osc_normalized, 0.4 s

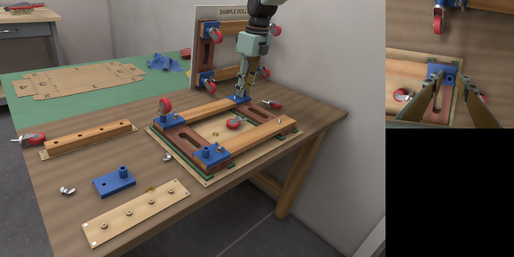R 969 -390 884, 1 0 -100, 0 -100 0, 40. Base. Camera 358 417 1297, 64 -55 -54, -62 -78 7

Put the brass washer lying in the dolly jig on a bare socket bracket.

[-0.057, 0.115, 0.213, 0.020, -0.154, 0.217, 0.54, 0.000, 0.000, 0.000]
